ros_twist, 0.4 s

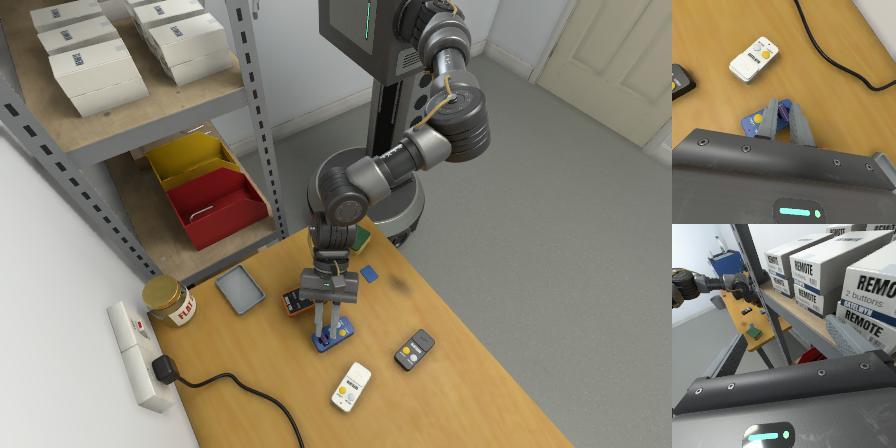R 478 -6 369, 46 85 -27, 88 -47 1, 110. L 638 639 55, 43 52 -74, 77 -64 0, 17. Camera 765 848 772, -33 -47 -82, -83 56 1

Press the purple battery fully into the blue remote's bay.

right_twist: {linear: {x: 0.000, y: 0.000, z: 0.000}, angular: {x: 0.00, y: 0.00, z: 0.00}}
right_gripper: {position: 0.110}
left_twist: {linear: {x: -0.010, y: 0.002, z: 0.006}, angular: {x: -0.09, y: 0.10, z: -0.67}}
left_gripper: {position: 0.017}
